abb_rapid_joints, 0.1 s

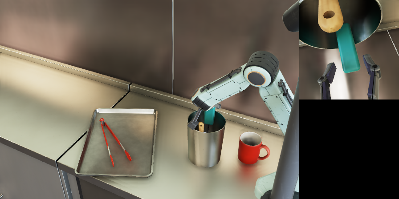R joints -64 26 -31 123 37 20 63, 373 68 222, 55 -51 -66, 69 73 1, 52. Camera -482 628 975, 75 -30 -58, -40 -92 -4
MoveAbsJ [-64.5,26.0,-31.0,122.5,36.9,20.2,63.1], vmax, fine, tool0;
g_MoveTo 51.9;

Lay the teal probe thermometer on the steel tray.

MoveAbsJ [-60.8,28.8,-31.3,123.0,33.5,15.7,63.5], vmax, fine, tool0;
